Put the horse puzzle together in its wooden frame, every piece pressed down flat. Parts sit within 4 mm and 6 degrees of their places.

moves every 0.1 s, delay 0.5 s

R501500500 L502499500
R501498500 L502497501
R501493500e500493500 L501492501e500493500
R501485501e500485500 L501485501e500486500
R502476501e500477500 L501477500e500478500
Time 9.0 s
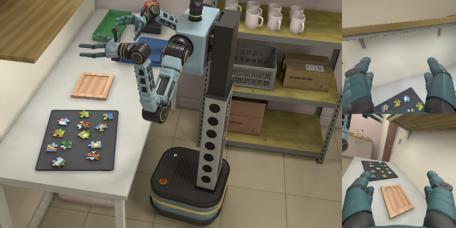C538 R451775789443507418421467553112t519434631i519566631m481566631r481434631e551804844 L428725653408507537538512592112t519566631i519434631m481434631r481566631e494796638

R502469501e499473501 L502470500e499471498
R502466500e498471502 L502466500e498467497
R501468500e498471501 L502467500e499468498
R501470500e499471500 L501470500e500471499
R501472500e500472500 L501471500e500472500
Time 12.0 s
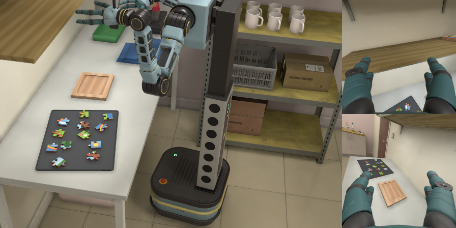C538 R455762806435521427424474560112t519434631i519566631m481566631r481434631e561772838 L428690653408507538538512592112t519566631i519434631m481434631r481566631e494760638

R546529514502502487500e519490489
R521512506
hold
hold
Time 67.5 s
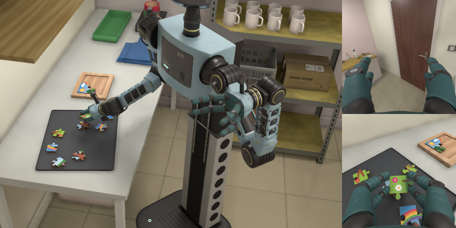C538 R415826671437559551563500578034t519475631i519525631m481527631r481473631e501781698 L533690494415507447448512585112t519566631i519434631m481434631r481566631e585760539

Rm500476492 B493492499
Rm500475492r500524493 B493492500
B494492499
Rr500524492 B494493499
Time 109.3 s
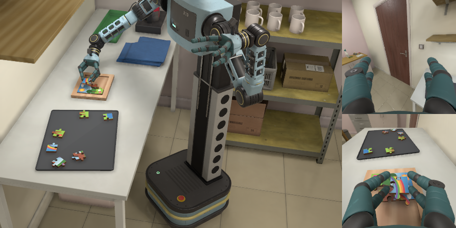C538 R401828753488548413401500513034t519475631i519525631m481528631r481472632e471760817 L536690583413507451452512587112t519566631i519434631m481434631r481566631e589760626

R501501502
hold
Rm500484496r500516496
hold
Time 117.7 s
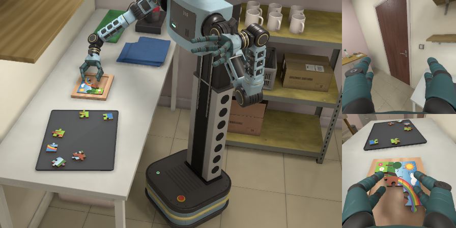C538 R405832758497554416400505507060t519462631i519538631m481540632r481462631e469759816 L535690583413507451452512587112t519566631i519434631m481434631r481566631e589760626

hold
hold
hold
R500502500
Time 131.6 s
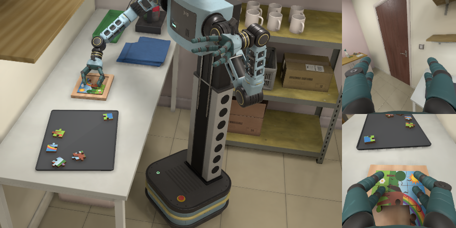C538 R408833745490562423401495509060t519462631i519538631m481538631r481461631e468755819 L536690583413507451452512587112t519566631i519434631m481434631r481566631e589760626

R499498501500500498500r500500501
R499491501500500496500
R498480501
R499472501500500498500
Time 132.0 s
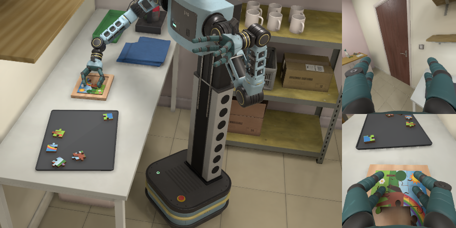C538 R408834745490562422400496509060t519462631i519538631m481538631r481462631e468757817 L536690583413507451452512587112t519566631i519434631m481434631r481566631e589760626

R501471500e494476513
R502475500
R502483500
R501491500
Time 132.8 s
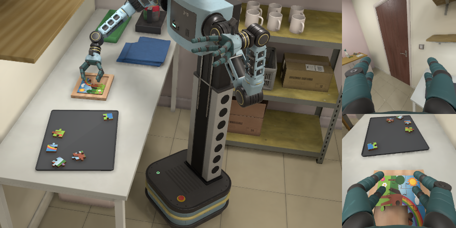C538 R407824745493563423400500509060t519462631i519538631m481538631r481462631e466749822 L536690583413507451452512587112t519566631i519434631m481434631r481566631e589760626

B501502500
B505507498
B511515496
B517524494
B523532492
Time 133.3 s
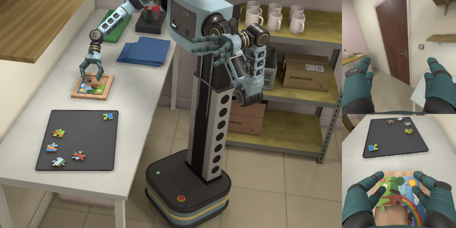C538 R407823745493563423400500509060t519462631i519538631m481538631r481462631e465747823 L536690583413507451452512587112t519566631i519434631m481434631r481566631e589760626

B528539490
B532545489
B535550488
B538554487
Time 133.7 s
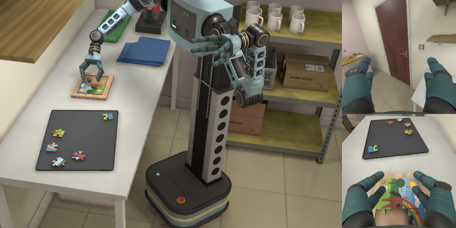C538 R407823742492562422400500510060t519462631i519538631m481538631r481462631e466747819 L534689580413507452453513587112t519566631i519434631m481434631r481566631e588760622

B540556486
B541558486
B541558486
B541557486
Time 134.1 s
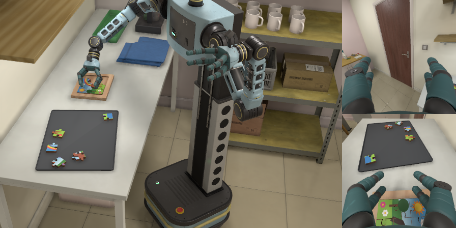C538 R407823724490563423401500513060t519462631i519538631m481538631r481462631e468747803 L530689558411507454455512589112t519566631i519434631m481434631r481566631e585760602

B539555486
B537552487
B534547488
B530541490
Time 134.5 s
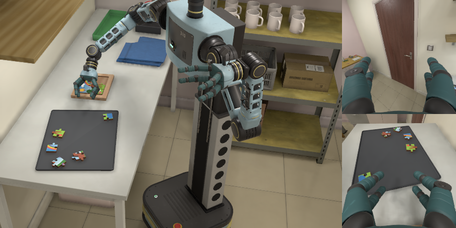C538 R406823701487563423401500517060t519462631i519538631m481538631r481462631e470747777 L522689530410507458459512590112t519566631i519434631m481434631r481566631e579760572

B524535491
B519528493
B514520495
B508511498
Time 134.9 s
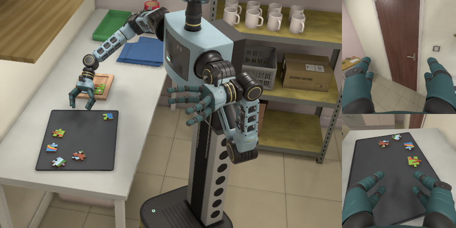C538 R404823678484563424402500520060t519462631i519538631m481538631r481462631e471747752 L513690502408507461462512592112t519566631i519434631m481434631r481566631e572760542

hold
hold
hold
hold
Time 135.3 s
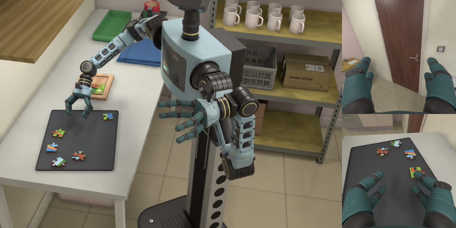C538 R403823664482563425403500523060t519462631i519538631m481538631r481462631e471747735 L507690486407507464465512593112t519566631i519434631m481434631r481566631e566760523

hold
hold
hold
hold
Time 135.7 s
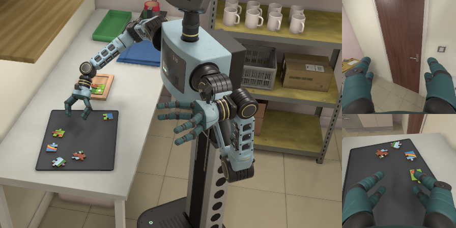C538 R402823663482563424403500523060t519462631i519538631m481538631r481462631e471747732 L507689485407507464465512593112t519566631i519434631m481434631r481566631e565760519

hold
R501500500
R501502492498502502500
R501505478494506506500e508514495
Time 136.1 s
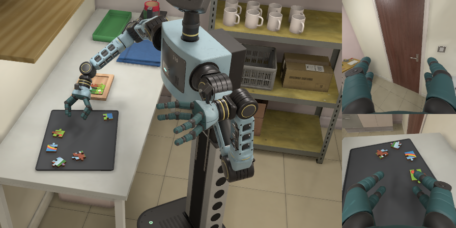C538 R402823663482563424403500523060t519462631i519538631m481538631r481462631e471747732 L506690484407507464465512593112t519566631i519434631m481434631r481566631e565760520

R502508460490513510500e516526489
R503509444486520513500e524537482
R506507432485528514500e532547474
R509503428486534512500
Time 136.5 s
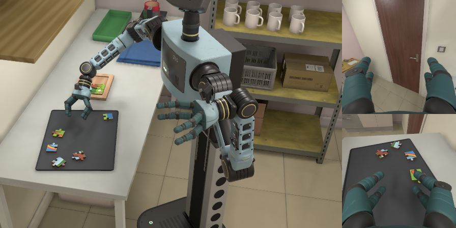C538 R402823663482563424403500523060t519462631i519538631m481538631r481462631e471747732 L506689485407507464465512593112t519566631i519434631m481434631r481566631e565760519

R515500430490538507500e543551458
R520497437493539501500e544547452
R525495447497536495500e541539450
R527495457499530490500e537531453
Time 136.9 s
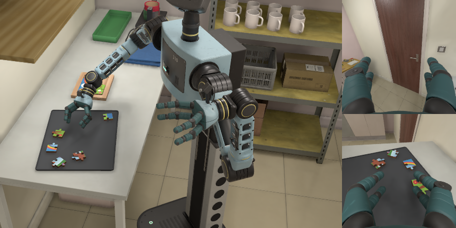C538 R403825650465551422407494537060t519462631i519538631m481538631r481462631e475754729 L506690485407507464465512593112t519566631i519434631m481434631r481566631e565760520

R526495468501522489500e529521461
R520497479501514491500
R512498489
R505499496500503498500
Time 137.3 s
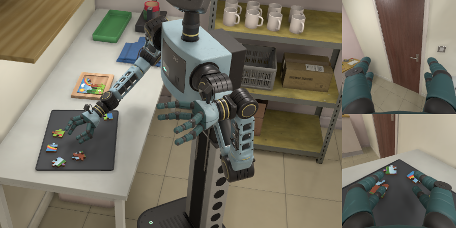C538 R407826628433539437430494571060t519462631i519538631m481538631r481462631e487770717 L506690485407507464465512593112t519566631i519434631m481434631r481566631e565760519

hold
hold
hold
R500507501t500504500i500497500m500497500r500503500
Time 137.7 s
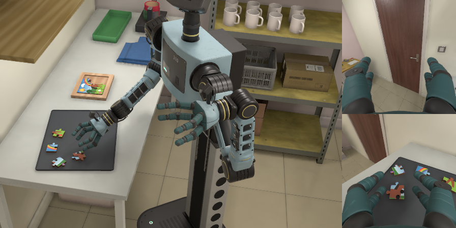C538 R415824618424547456449499586060t519462631i519538631m481538631r481462631e498778704 L507690484407507464465512593112t519566631i519434631m481434631r481566631e565760519

R499515501500500499500i500494500m500494500r500506500
R499525501t500503500i500497500m500497500r500503500
R499530501t500505499i500492499m500492499r500508499
R500530501t500501500i500501500m500501500r500499500
R501526501t500499500r500499500
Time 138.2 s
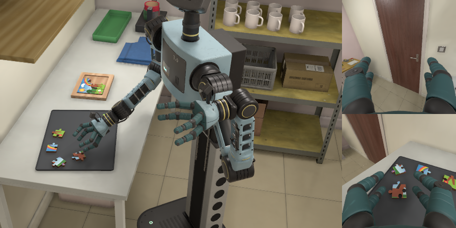C538 R415824618424548457451500587060t519462631i519538631m481538631r481462631e499779703 L507690485407507464465512593112t519566631i519434631m481434631r481566631e565760520

R501519502r500497500
R501512502
R501506501
hold
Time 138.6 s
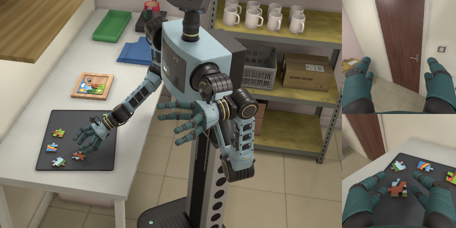C538 R415831618424549457451500587051t519466631i519533631m481533631r481467631e500780700 L507690484407507464465512593112t519566631i519434631m481434631r481566631e565760520

R500501501
hold
hold
Rt500505500i500495500m500495500r500505500
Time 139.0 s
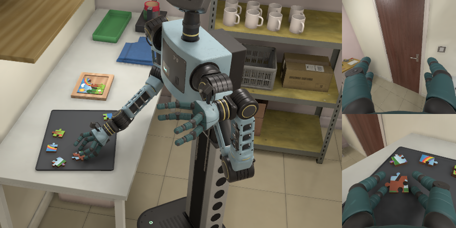C538 R415838618424549457451500587053t519465631i519534631m481534631r481466631e501781696 L507690484407507464465512593112t519566631i519434631m481434631r481566631e565760519

hold
Rt500505500i500495500
Rt500505500i500495500m500495500r500505500
Rt500505500i500495500m500495500r500505500
Rm500495500r500505500
Rt500501500i500498500m500498500r500502500
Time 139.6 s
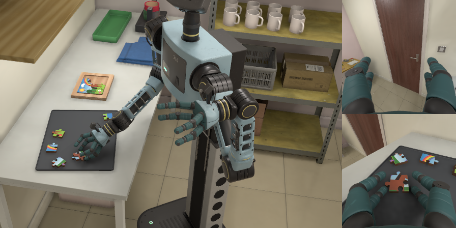C538 R415839618424549457451500587049t519468631i519533631m481534631r481467631e502781696 L507690484407507464465512593112t519566631i519434631m481434631r481566631e565760520

Rt500504499i500493498m500493498r500507498
R500500501t500508498i500487497m500486497r500515497
R500496501t500512496i500482494m500480494r500521494
R500490502t500497501i500504501m500497500r500503500
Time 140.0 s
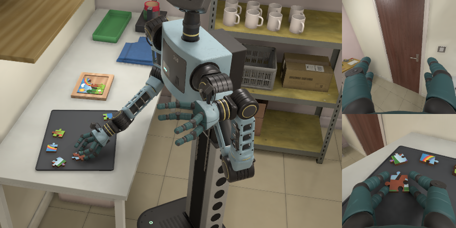C538 R415839618424549457451500587038t519474631i519527631m481530631r481470631e502781696 L507690484407507464465512593112t519566631i519434631m481434631r481566631e565760520

R500483506r500503500
R500479511499501500500m500496500
R500478522499503500500m500495500r500505500
R501479533499504500500r500506500e509488525
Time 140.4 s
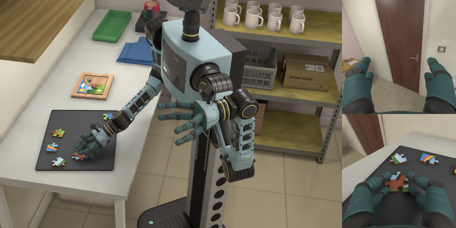C538 R415839617424549457451500587023t519480630i519519629m481528631r481472631e501781696 L507690484407507464465512593112t519566631i519434631m481434631r481566631e565760520

R501482547500506500500m500494499
R501485559500507501500r500507499
R501489566500508501500m500493499
R501492570500508501500m500492499r500508498
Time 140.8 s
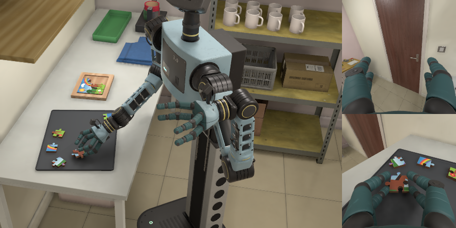C538 R415833619424549457451500587032t519475631i519524631m481528631r481471631e500780699 L507690484407507464465512593112t519566631i519434631m481434631r481566631e565760519

R501495570500509500500e526476523
R501497570500509500500m500491499r500509498
R501498570500509501500r500509498
R501500571501509501500m500490498
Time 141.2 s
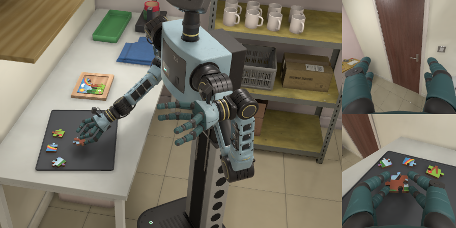C538 R415828635422549462457501590034t519475631i519525631m481528632r481472632e503775709 L507690484407507464465512593112t519566631i519434631m481434631r481566631e565760520

R501500571501509501500r500510497
R501501571501509500500m500489497
R501501571500510500500r500511497
R501501571500510500500m500488497
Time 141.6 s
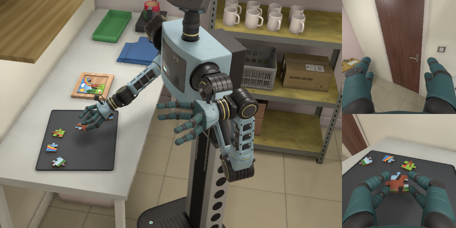C538 R414826657419549469465501594034t519475631i519525631m481528632r481472632e510767718 L507690485407507464465512593112t519566631i519434631m481434631r481566631e565760520

R502501571500510500500r500512497
R502500571501509500500m500488497
R502500570501509500500r500513497
R501500571501509500500m500487496
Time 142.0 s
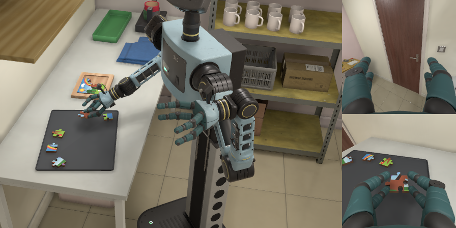C538 R413826680416549477474501596034t519475631i519525631m481528632r481472631e518761722 L507690485407507464465512593112t519566631i519434631m481434631r481566631e565760520

R501500570500509500500r500514497
R501500570500509501500m500486496
R501501569500509500500r500515496
R501503569500509500500
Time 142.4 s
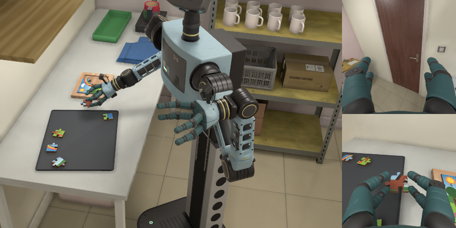C538 R413826703414549485483501599034t519475631i519525631m481528632r481472631e523758722 L507690485407507464465512593112t519566631i519434631m481434631r481566631e565760520

R501505569501509500500m500485496r500516496
R501507568501509500500
R501509561501508500500r500517496e481509503
R501510551500507500500m500484496
